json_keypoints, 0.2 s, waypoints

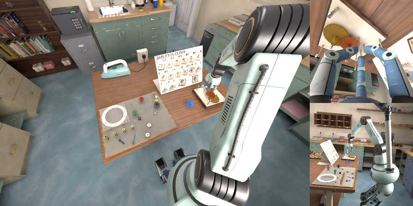R 364 -389 123, 12 -21 -97, 99 5 11, 17, tips 0 -16 147, 14 8 147, -14 8 146. Base. Head -24 55. Camera 41 181 679, 52 -23 -82, -41 -91 0
{"arm": {"points": [349.5, -363.7, 239.5, 346.1, -389.8, 121.0, 382.3, -388.0, 125.2], "thumb": [0.0, -16.3, 146.9], "index": [14.4, 7.9, 147.1], "middle": [-14.0, 7.8, 146.3]}, "base": [0.0, 0.0, 0.000], "head": [-0.420, 0.960]}

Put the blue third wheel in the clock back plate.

{"arm": {"points": [355.5, -361.5, 239.5, 347.8, -386.8, 121.0, 384.6, -390.5, 125.2], "thumb": [0.0, -16.2, 146.9], "index": [14.4, 9.1, 147.2], "middle": [-14.0, 8.0, 146.2]}, "base": [-0.5, 0.5, 0.000], "head": [-0.418, 0.958]}
